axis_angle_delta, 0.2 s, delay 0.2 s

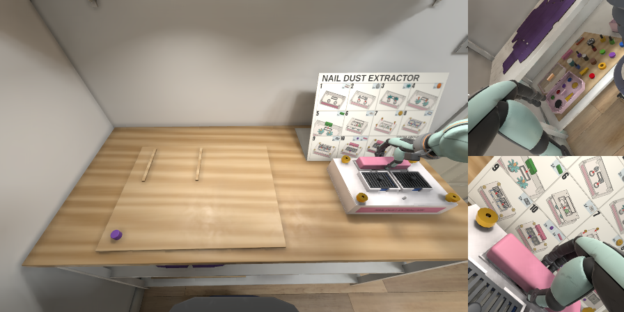R 527 -472 884, -3 0 -100, 100 -3 -3, 30, tips 12 17 104, 19 60 106, 4 61 105. L 70 331 469, 0 0 -100, -100 0 0, 81, tips 13 10 103, 18 -89 104, 3 -89 105. Base. Head 0 38. Camera 173 -1 1312, 66 0 -75, 0 -100 0

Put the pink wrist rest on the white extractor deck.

right position: 0.0 0.0 0.0; gripper: 3.2; thumb: 0.0 -0.2 0.0; index: 0.0 0.2 0.0; middle: 0.0 0.2 0.0
base: 0.0 0.0 0.0
